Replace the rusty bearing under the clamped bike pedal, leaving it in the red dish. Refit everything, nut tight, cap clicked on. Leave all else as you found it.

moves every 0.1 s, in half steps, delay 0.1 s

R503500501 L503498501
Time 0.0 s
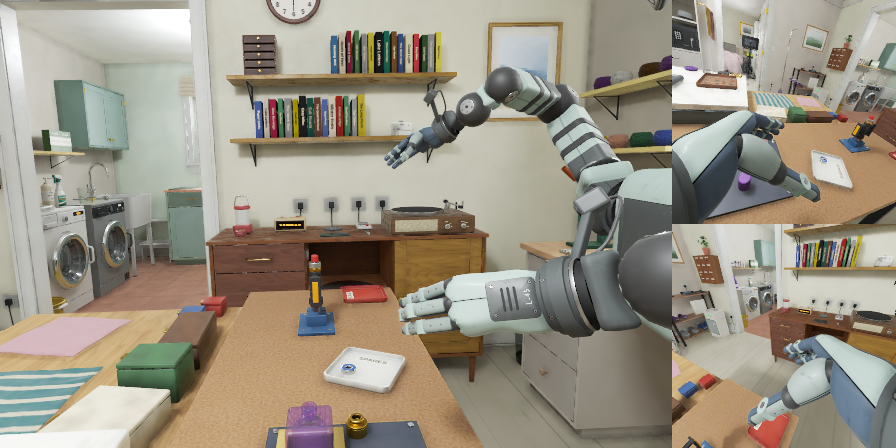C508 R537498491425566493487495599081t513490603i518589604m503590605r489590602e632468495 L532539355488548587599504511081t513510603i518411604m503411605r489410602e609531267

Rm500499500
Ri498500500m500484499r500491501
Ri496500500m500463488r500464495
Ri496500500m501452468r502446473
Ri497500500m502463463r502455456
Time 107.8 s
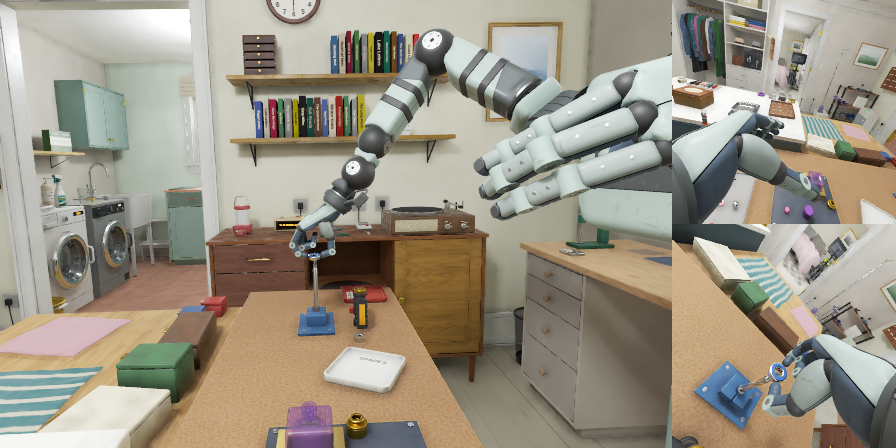C508 R490548457500600493400500497018t513517591i514558592m505537557r492535550e556444471 L534502312459548577589504545081t513510603i518411604m503411605r489410602e637494256

Rt501502500m500500504r500499504
R502500500m500500504r500499504
R503502497m500500503
R503504495
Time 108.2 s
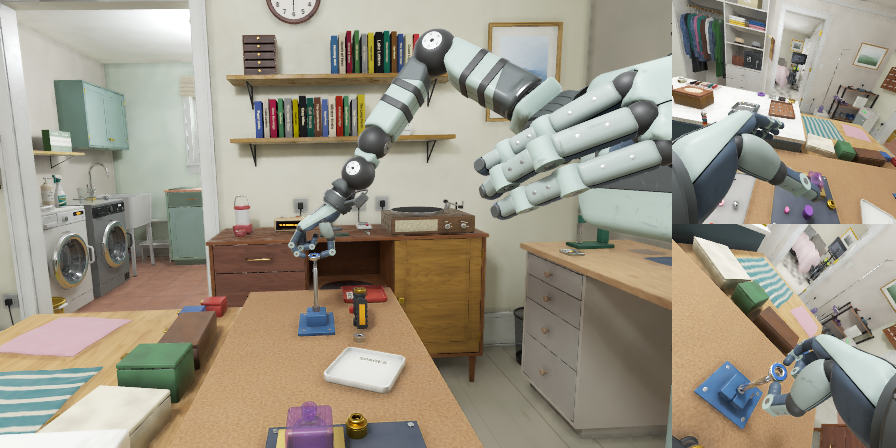C508 R490549457500600493400500497017t514518591i514560592m505536561r492534554e555444471 L534502312459548577589504545081t513510603i518411604m503411605r489410602e637494256

R501502496r500500501
hold
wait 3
Rt500502500i500498500
Rt501505500i501495500
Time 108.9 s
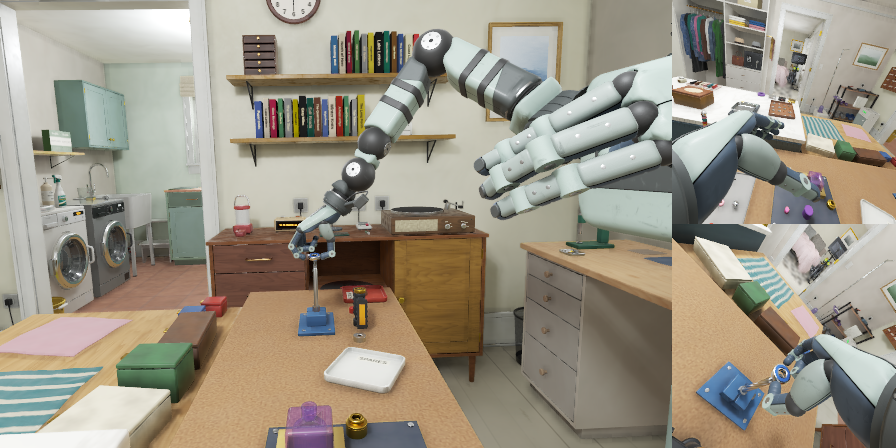C508 R490549456500600493400500497017t514519591i514560592m505536562r492534555e555444471 L534502312459548577589504545081t513510603i518411604m503411605r489410602e637494256

Ri501495500
Rt500499500i501495500
Ri501495500
Ri500495500
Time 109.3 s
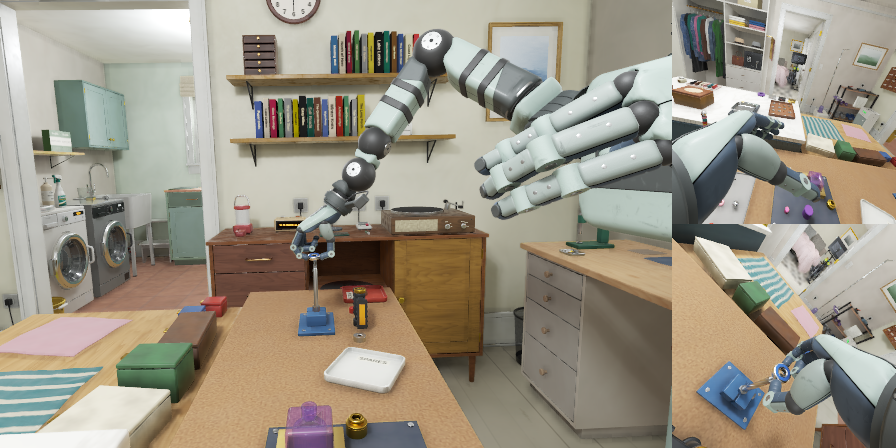C508 R490549456500600493400500497013t514519591i515554592m505536562r492534555e555444471 L534502312459548577589504545081t513510603i518411604m503411605r489410602e637494256

Rt500503499i500499499
Rt500506498i500498498m500500498r500500498
Rt501508497i501496497m500500497
R502496500r500500497
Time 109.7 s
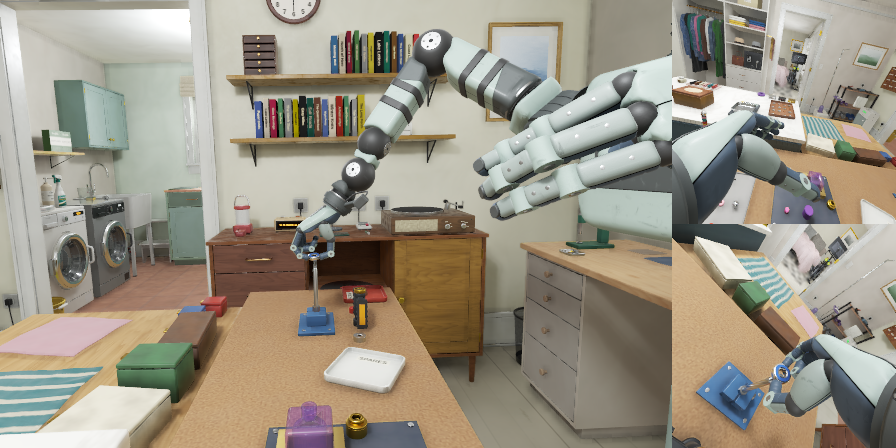C508 R490549456500600493400500497011t514522590i515553592m505537560r492534554e555444471 L534502312459548577589504545081t513510603i518411604m503411605r489410602e637494256

R502494500498500500500t501507498i501493497m500500497
R501494504484500500500m500500497r500500498
R501494506471500499500t500506498r500500498
R503494505480500501500m500500497r500500498
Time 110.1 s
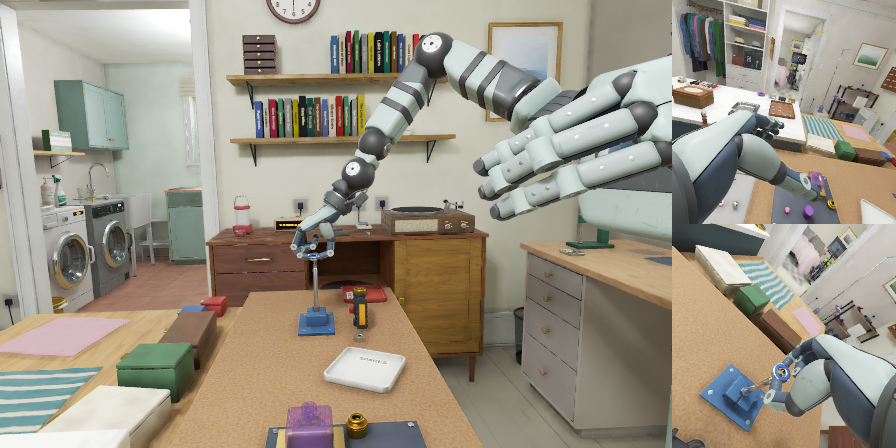C508 R490549456501598482400500497010t515522591i515553592m505537557r492534551e558446476 L534502311459548577589504545081t513510603i518411604m503411605r489410602e637494256

R503496505492500502500
Rm500500498r500500498
hold
R501500498m500501498r500501498
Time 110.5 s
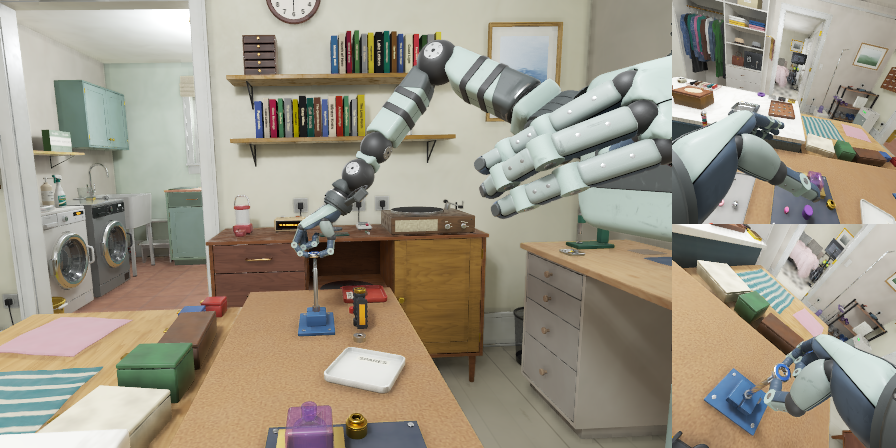C508 R490548456500598478400499497010t514523591i515553592m505537555r492534549e559447478 L534502312459548577589504545081t513510603i518411604m503411605r489410602e637494256

hold
hold
hold
Rr500501499
R502498501498500499500
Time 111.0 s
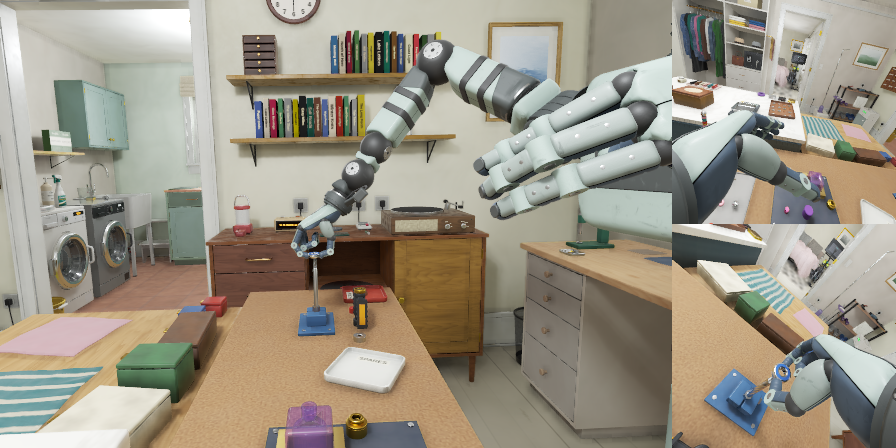C508 R490548456500598478400500497010t514523591i515553592m505538553r492535548e558447478 L534502312459548577589504545081t513510603i518411604m503411605r489410602e637494256

R504498501492500500500
R504500501490500500500
hold
R502504501
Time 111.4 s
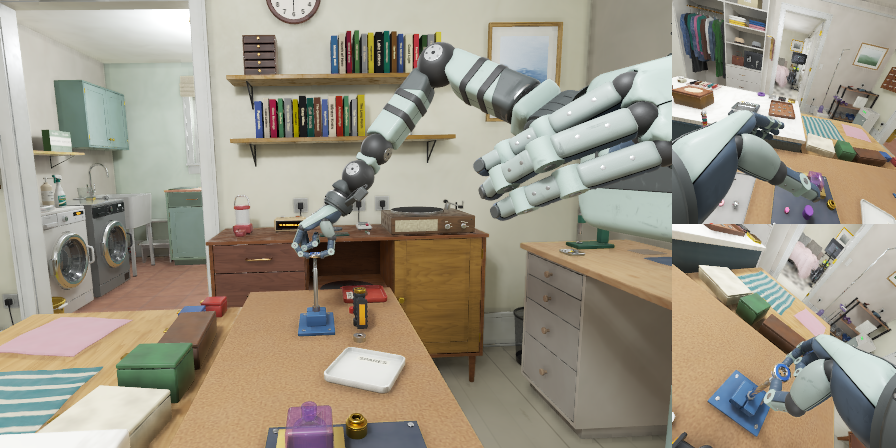C508 R490548456501596473400500497010t514523591i515553592m505538553r492536547e559449480 L534502312459548577589504545081t513510603i518411604m503411605r489410602e637494256

R502506500
R502504500
hold
hold
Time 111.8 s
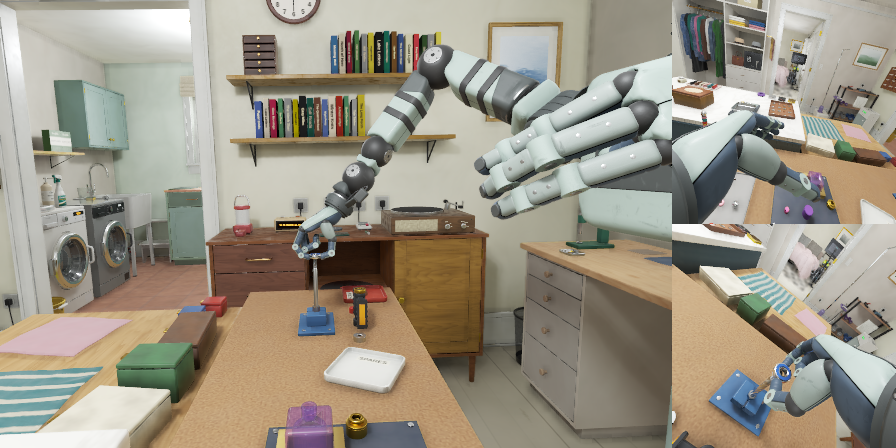C508 R490549456501596473400500497010t514523591i515553591m505538553r492536547e559449480 L534502312459548577589504545081t513510603i518411604m503411605r489410602e637494256

hold
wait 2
R500502498
hold
R500502498
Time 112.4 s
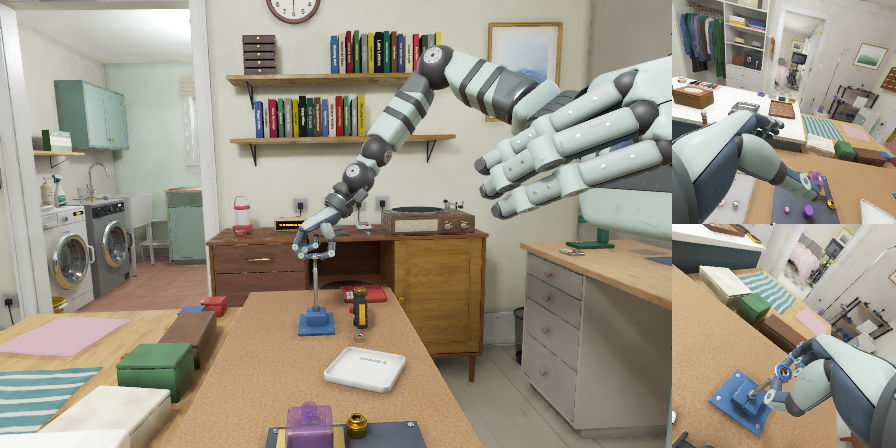C508 R490549456501596473400500497010t514523591i515553591m505538553r492536547e559449480 L534502312459548577589504545081t513510603i518411604m503411605r489410602e637494256

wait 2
Rt500504498i501495498
Rt500501499i500498499
Rt500499500i500501500
hold
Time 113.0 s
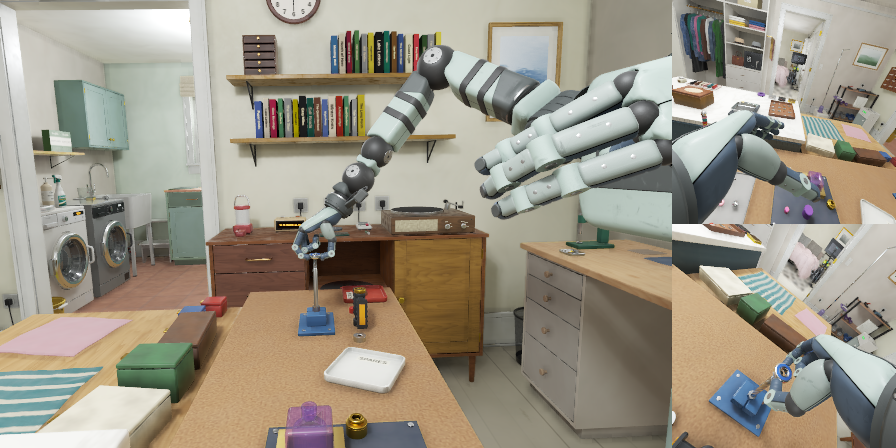C508 R490549456501596473400500497011t514522591i515554591m505538553r492536547e559449480 L534502312459548577589504545081t513510603i518411604m503411605r489410602e637494256

Rt500499500i500501500
Rt500499500
R502498501t499497500i499503500
Rt499492501i499508500m500499503r500499502
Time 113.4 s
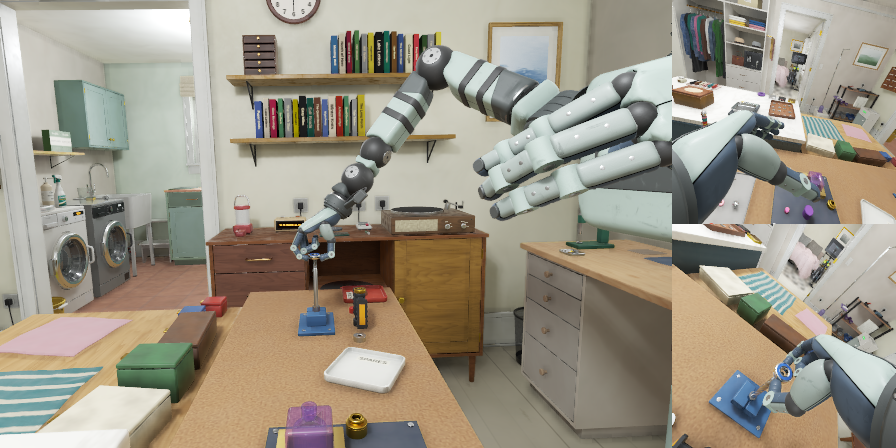C508 R490550456501596473400500497014t514520591i514555591m505538553r492536547e559449480 L534502312459548577589504545081t513510603i518411604m503411605r489410602e637494256

Rt499490499i499510500m500499506r500499504
Rt499495499i499507500m500499506r500498505
Rt500499499m500500505r500499505
Rm500500504r500499504
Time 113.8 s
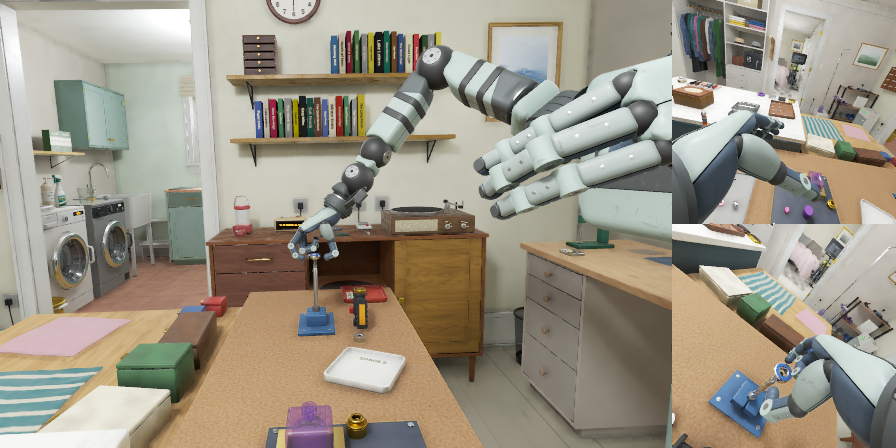C508 R490550456501596473400500497025t513513590i513565591m505536559r492534552e559449480 L534502312459548577589504545081t513510603i518411604m503411605r489410602e637494256

Rt500501500r500500503
Rt500501500m500500502
R502496500
R502486500
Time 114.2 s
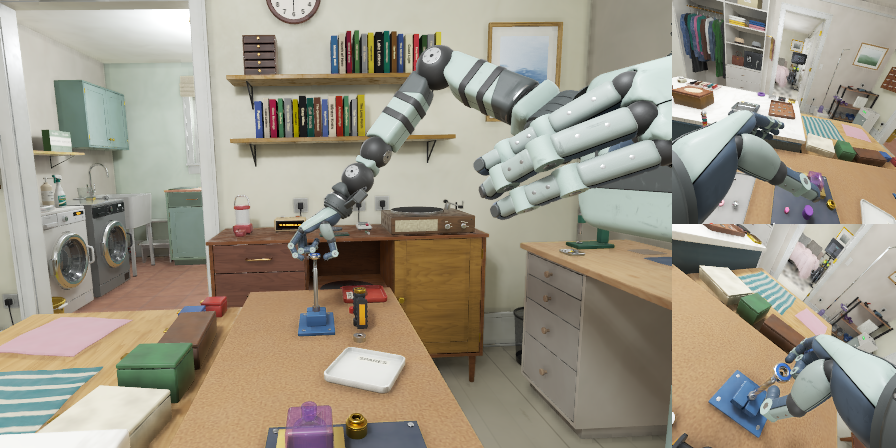C508 R490549456501596473400500497024t513514590i513565591m505536562r492534555e559449480 L534502312459548577589504545081t513510603i518411604m503411605r489410602e637494256

R502474501
R504458501
R508448500502500500500
R526458498506500501500
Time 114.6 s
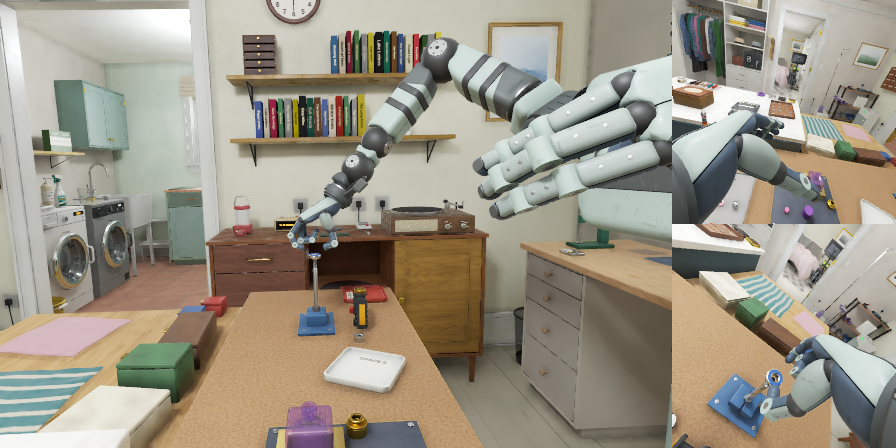C508 R491541456501597474400500497024t513514590i513565591m505536562r492534555e563444478 L534502312459548577589504545081t513510603i518411604m503411605r489410602e637494256

R547476497511500502500
R567504498515500501500
R580530498518500500500e517488502
R576554499518500500500e496508507
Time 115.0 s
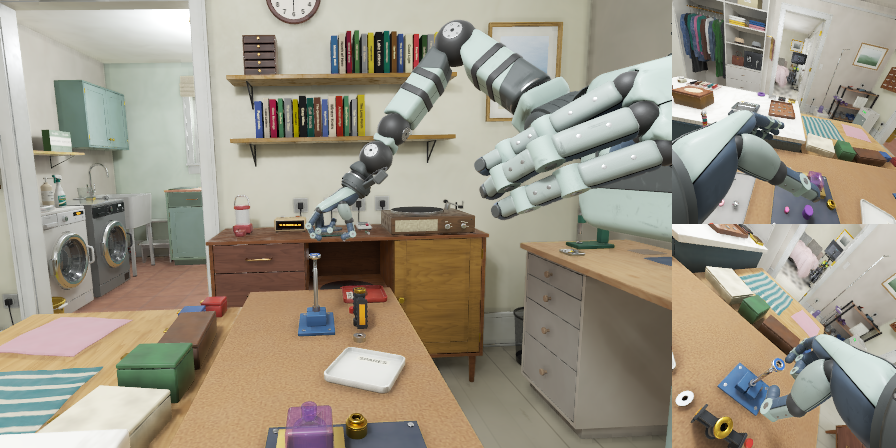C508 R504542456500599485400500497024t513514590i513565591m505536562r492534555e569438477 L534502311459548577589504545081t513510603i518411604m503411605r489410602e637494256

R562570500518500500500e475526508
R541570499516500500500
R524562496512500499500
R512542497508500500500
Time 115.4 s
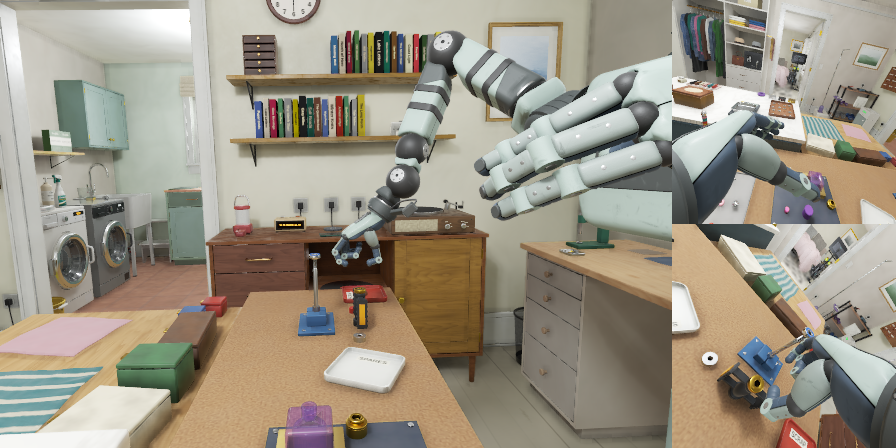C508 R513556456500600497400500497024t513514590i513565591m505536562r492534555e562445479 L534502312459548577589504545081t513510603i518411604m503411605r489410602e637494256

R506526499506500501500
hold
R502502501
hold
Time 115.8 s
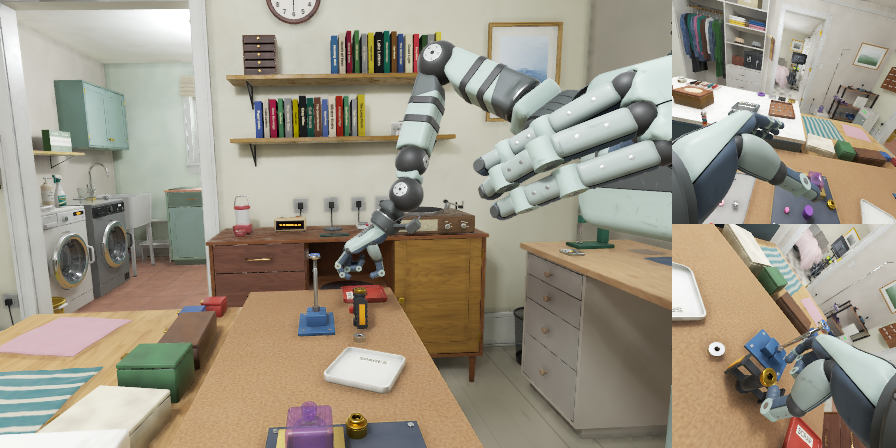C508 R514560456500600499400500497024t513514590i513565591m505536562r492534555e559447479 L534502312459548577589504545081t513510603i518411604m503411605r489410602e637494256

hold
hold
Rt500499503i500503504m500500503
Rt501493510i501511511m499504519
Rt501484513i502519513m499520536
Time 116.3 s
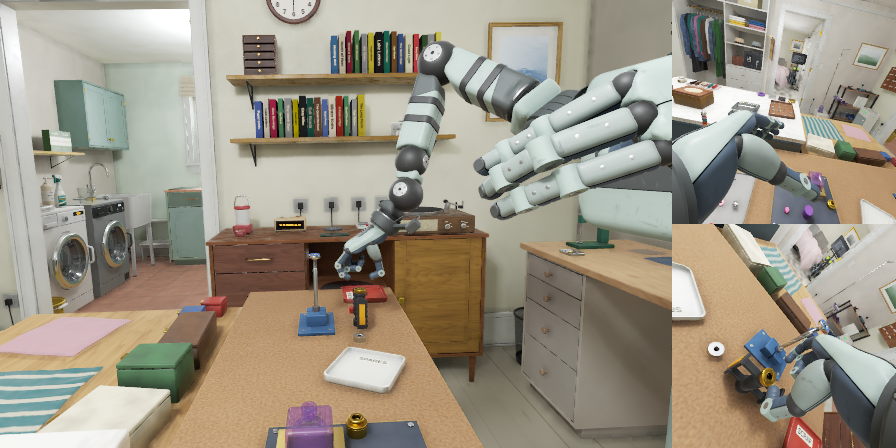C508 R514560456500600499400500497028t514512594i513569596m505536567r492534555e559447479 L534502312459548577589504545081t513510603i518411604m503411605r489410602e637494256

Rt500479510i504520508m500546538
Rt500482504i505510503m501548525
Rt499490500i505505500m501534508
Rt499496499m501517500
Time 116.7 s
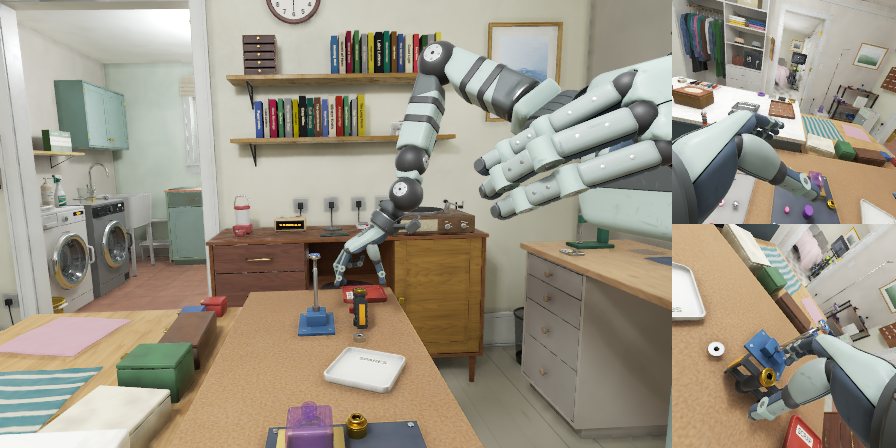C508 R514560456500600499400500497081t514491604i518588605m505583606r492534555e559447479 L534502312459548577589504545081t513510603i518411604m503411605r489410602e637494256

hold
R502500500t499502501i501498501m500498500
R498510500t499506501i500495500m500492500
R496520501t500509501i500492500m500489500
